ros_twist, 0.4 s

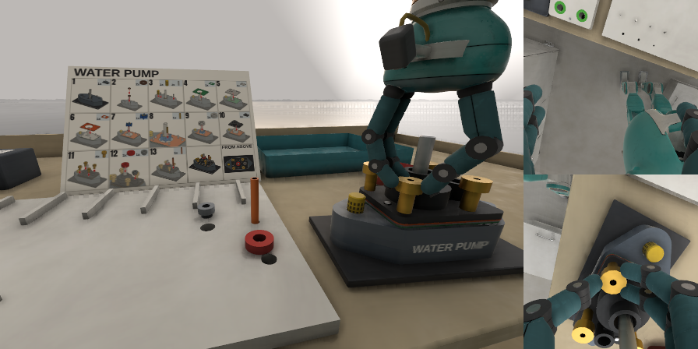R 310 -297 112, -1 -1 -100, 99 11 -1, 16, tips 0 -17 145, 12 17 146, -12 16 146. L 344 275 398, 0 0 -100, 0 -100 0, 126, tips 0 75 145, 12 -74 147, -12 -74 147. Base. Head -29 18. Camera 190 -45 189, 83 -45 -31, -48 -88 0

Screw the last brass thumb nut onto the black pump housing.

right_twist: {linear: {x: 0.001, y: 0.004, z: 0.002}, angular: {x: 0.01, y: 0.00, z: -1.69}}
right_gripper: {position: 0.001}
right_thumb: {thumb_x: 0.000, thumb_y: 0.003, thumb_z: -0.002}
right_index: {index_x: 0.000, index_y: -0.003, index_z: -0.002}
right_middle: {middle_x: 0.000, middle_y: 0.000, middle_z: 0.000}
left_twist: {linear: {x: 0.000, y: 0.000, z: 0.000}, angular: {x: 0.00, y: 0.00, z: 0.00}}
left_gripper: {position: 0.126}
left_thumb: {thumb_x: 0.000, thumb_y: 0.000, thumb_z: 0.000}
left_index: {index_x: 0.000, index_y: 0.000, index_z: 0.000}
left_middle: {middle_x: 0.000, middle_y: 0.000, middle_z: 0.000}
cmd_vel: {linear: {x: 0.000, y: 0.000}, angular: {z: 0.000}}
head: {pan: 0.00, tilt: 0.00}
